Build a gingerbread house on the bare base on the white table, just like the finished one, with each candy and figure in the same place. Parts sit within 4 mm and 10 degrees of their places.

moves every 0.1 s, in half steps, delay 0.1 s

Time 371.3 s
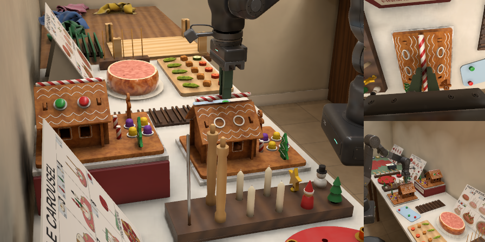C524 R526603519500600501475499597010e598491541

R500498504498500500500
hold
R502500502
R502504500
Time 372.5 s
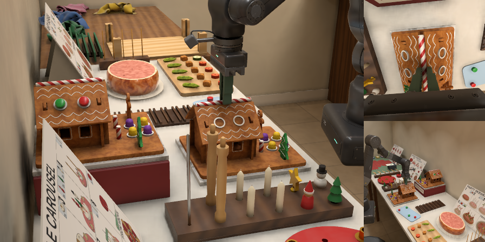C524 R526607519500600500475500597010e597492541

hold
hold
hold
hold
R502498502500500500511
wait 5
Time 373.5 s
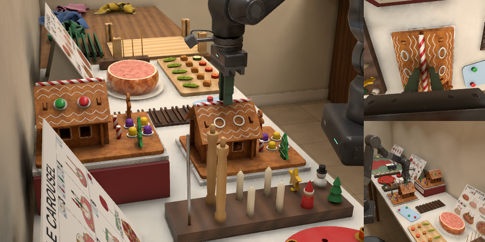C524 R526607519500600500475500597021e597492541

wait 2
R503482514500500500513
R504468532
R507480567
R510504595
R509520605
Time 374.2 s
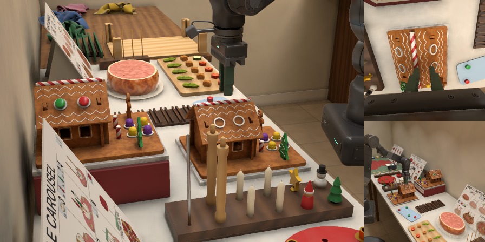C524 R527603530500600500475500597029e601490547

R511526605
R511528605
R511530605
R509534605
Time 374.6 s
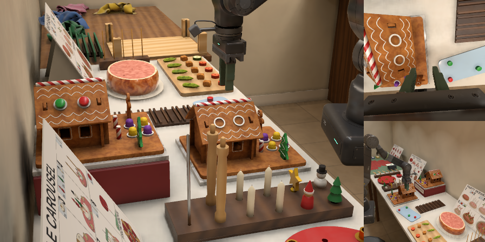C524 R529608550500600499475501597034e600489553

R509536605
R509536603
R511538601
R509542601
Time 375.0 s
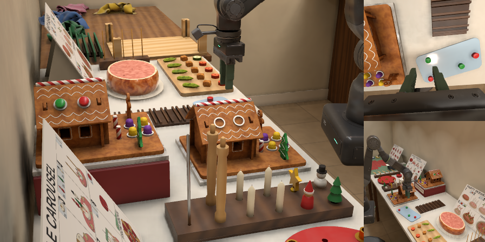C524 R532617576500600499475501597034e593491562

R509544601
R509546597
R508548587
R506544565
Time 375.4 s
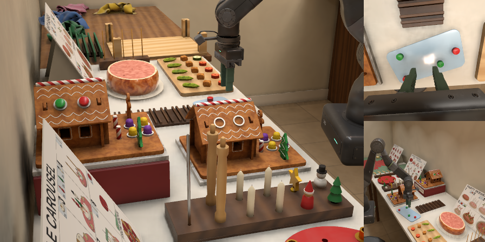C524 R534627598500600499475501597034e584496573

R505536540
R503520518
hold
hold
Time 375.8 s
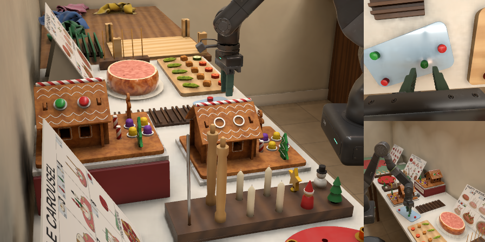C524 R535634606500600500475500597034e580499577

hold
hold
hold
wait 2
R500518498
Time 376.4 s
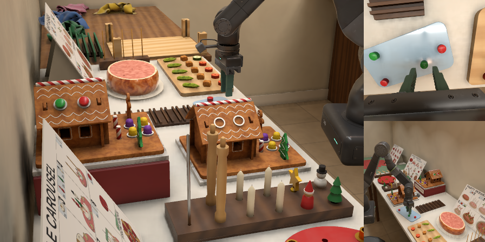C524 R535633605500600500475500597034e580499577

R498534498500502502500
R498534498
R502526498
R502514498
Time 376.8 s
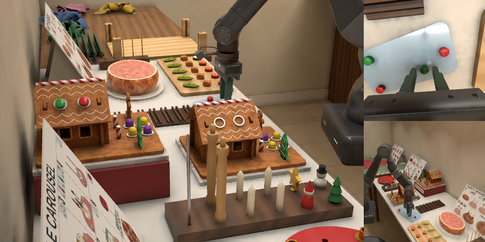C524 R535641605500600500476500597034e575503578

hold
hold
R502498500500500500482
hold
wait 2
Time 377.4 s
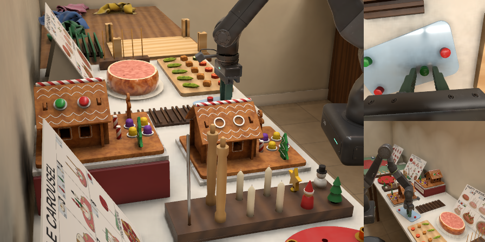C524 R535641605500600500476500597034e574503578

hold
hold
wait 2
R502472494
R501446482502500500500
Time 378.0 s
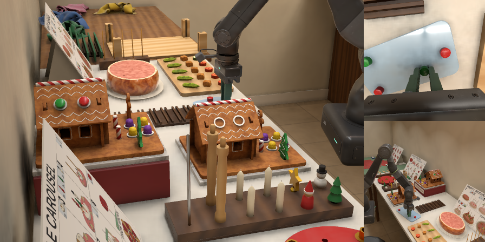C524 R535639605500600500476500597019e576502577

R501428456506500502500
R499422430512500503500
R498426412514498503500
R497436404514500505500
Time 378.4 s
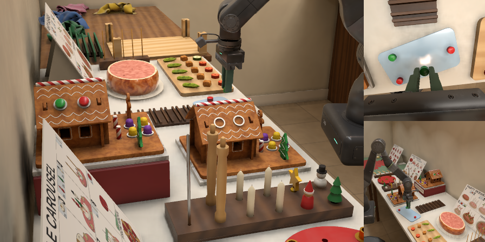C524 R534623591498600508475492597019e590493566

R499444400516500505500
R497448396516500503500
R497454392516500503500
R495458391518500505500
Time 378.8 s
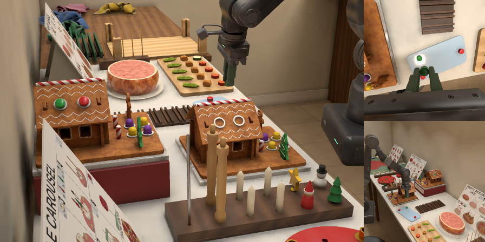C524 R532611568495598521476479595019e601489554

R495464391518500505500
R493466389516500505500
R493470389518500505500
R493474389518500503500
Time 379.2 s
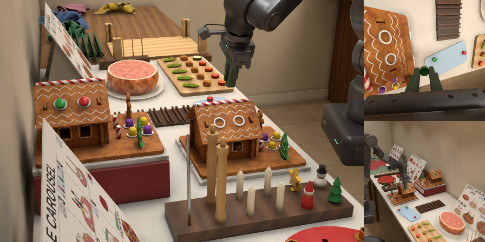C524 R531603543491593535477464590019e603489544

R492478387518500503500
R490482387520500505500
R490488387520500505500
R487498391522500505500
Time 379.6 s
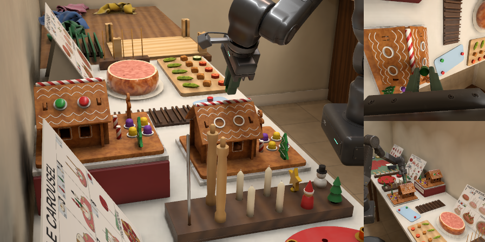C524 R528599517488586549479449584019e599495528

R482524407522500505500
R479548428522498505500
R482554473514498505500
R487548511504500502500
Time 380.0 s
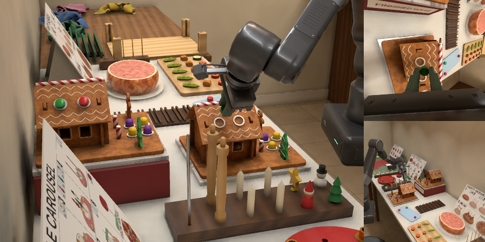C524 R524606501485577561480437575019e592505513

R495526520
R499508508500500500500
hold
hold
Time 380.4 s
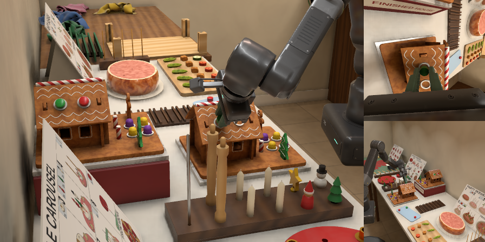C524 R522611504485577562481436574019e588508510

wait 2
R502498504
hold
R502496504
hold
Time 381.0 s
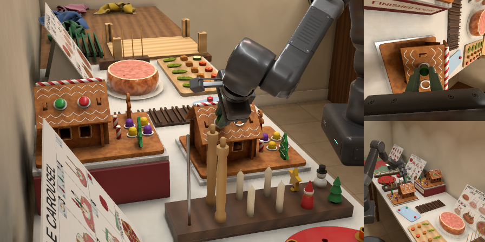C524 R522611504484577562481436574019e588508510

hold
R502500502
R502502504
R502508506
